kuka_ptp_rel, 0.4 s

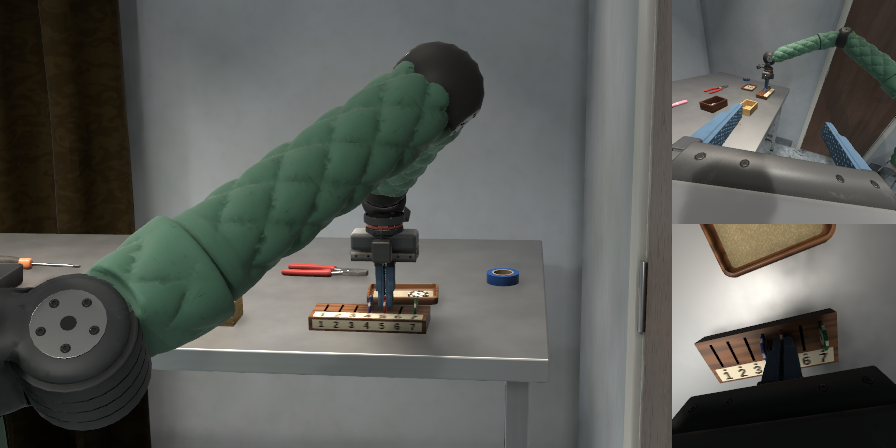R joints -45 130 19 83 -56 63 21, 820 -614 42, 0 0 -100, -21 -98 0, 2. L joints 49 43 -31 112 126 -56 134, 716 110 242, -1 -100 -7, -100 1 -5, 110. Torso joints 531. Camera -1019 -479 619, 97 -3 -23, -4 -100 -3

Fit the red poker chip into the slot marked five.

R: PTP_REL {A1 -0.27, A2 -0.03, A3 0.04, A4 -0.05, A5 0.08, A6 -0.17, A7 -0.08}
R: GRIP(15.1)
